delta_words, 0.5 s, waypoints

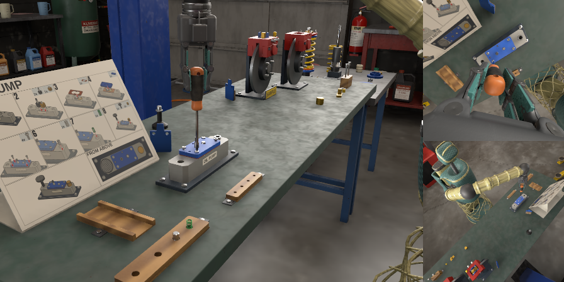R -34 207 939, -1 100 0, 98 1 18, 31. Camera 453, 0 36 93, 100 0 0

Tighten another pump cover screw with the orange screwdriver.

R left 1 up 2 near 2 ccw 45 close 8
